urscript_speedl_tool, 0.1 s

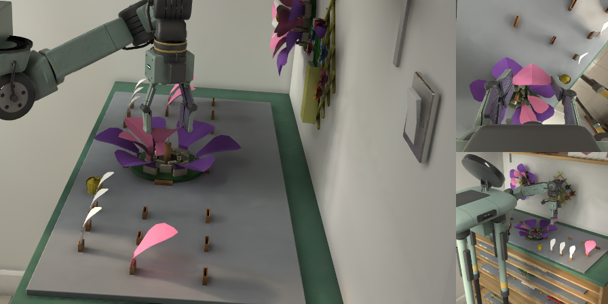R -83 517 1362, 0 100 1, -90 1 -44, 70. Base. Camera 695, 3 39 92, 100 -8 0

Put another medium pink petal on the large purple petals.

speedl(in_tool([-0.185, -0.037, 0.068, -0.03, 0.03, 1.10]), a=5)
rq_move(108)
set_base([0.000, 0.000, 0.00])
